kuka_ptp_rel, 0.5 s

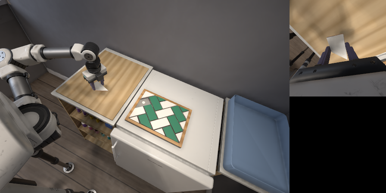R joints -83 102 67 128 66 100 42, 566 94 928, 0 0 -100, 100 -4 0, 47. Torso joints 505. Base. Camera 302 -382 1537, 52 31 -80, 65 -75 13

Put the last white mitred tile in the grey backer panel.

PTP_REL {A1 17.11, A2 1.45, A3 3.08, A4 -6.50, A5 1.60, A6 -0.80, A7 30.47}
GRIP(37.3)
SET_torso({t1 -1.5})
